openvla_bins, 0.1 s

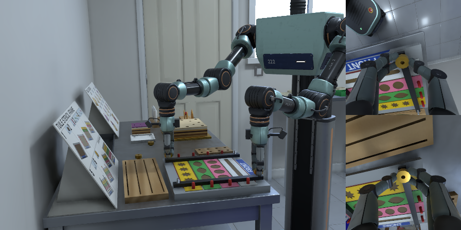R -16 146 1260, 4 98 19, 4 -20 98, 20, tips 0 -21 145, 12 17 146, -12 16 146. L 275 175 1065, 3 98 19, -16 20 -97, 20, tips 0 18 144, 12 -18 146, -12 -19 146. Base. Camera 450, -3 -98 -20

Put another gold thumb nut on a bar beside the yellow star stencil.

127 128 128 129 158 133 10 128 128 128 128 128 128 128 128 128 128 128 128 129 159 134 10 128 128 128 128 128 128 128 128 128 128 128 128
